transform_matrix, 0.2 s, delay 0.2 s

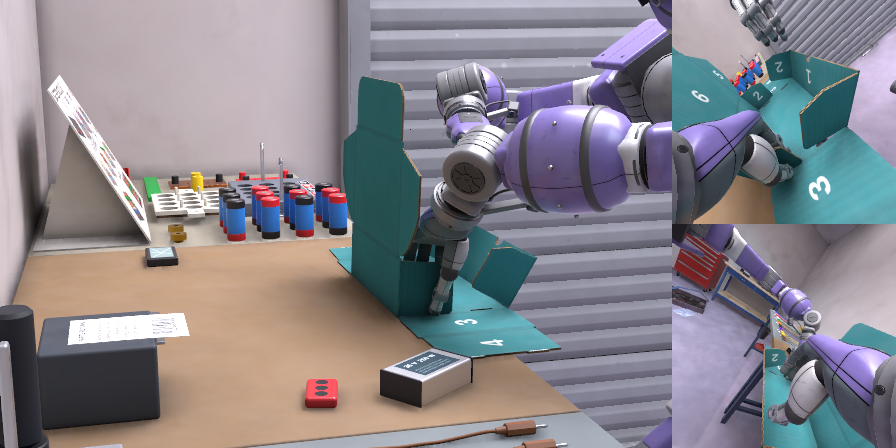R 416 -79 938, 10 35 -93, 23 90 36, 50, tips 15 15 124, 21 79 125, 4 80 125, -12 80 122. L 549 99 839, 15 -1 -99, -3 100 -1, 0, tips 14 -37 124, 24 -48 125, 4 -50 123, -13 -51 121. Base. Camera 945 1240 1197, -22 -95 -21, -97 23 -1
right matrix: -0.969 0.229 0.097 0.416 0.249 0.904 0.348 -0.079 -0.008 0.361 -0.932 0.938; gripper: 0.050; thumb: 0.015 0.015 0.124; index: 0.021 0.079 0.125; middle: 0.004 0.080 0.125; ring: -0.012 0.080 0.122
left matrix: -0.989 -0.026 0.147 0.549 -0.027 1.000 -0.009 0.099 -0.147 -0.013 -0.989 0.839; gripper: 0.000; thumb: 0.014 -0.037 0.124; index: 0.024 -0.048 0.125; middle: 0.004 -0.050 0.123; ring: -0.013 -0.051 0.121
base: 0.000 0.000 0.000

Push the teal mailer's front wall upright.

right matrix: -0.958 0.260 0.125 0.415 0.288 0.860 0.421 -0.081 0.002 0.439 -0.899 0.886
left matrix: -0.990 -0.026 0.139 0.550 -0.027 1.000 -0.004 0.101 -0.139 -0.007 -0.990 0.827; thumb: 0.018 -0.059 0.116; index: 0.020 -0.038 0.120; middle: 0.004 -0.045 0.122; ring: -0.012 -0.048 0.120
